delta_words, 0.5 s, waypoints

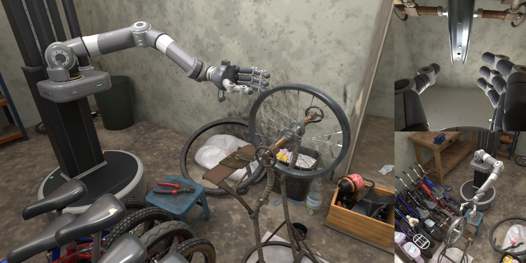R 191 260 833, 74 10 -67, 67 -1 74, 80, tips 0 -53 175, 30 50 178, 0 51 178, -30 50 178. Camera 1125, -3 46 89, 100 6 0

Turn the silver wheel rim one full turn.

R left 55 up 14 away 49 tipaway 0 close 1t500500500i500500500m500500500r500500500
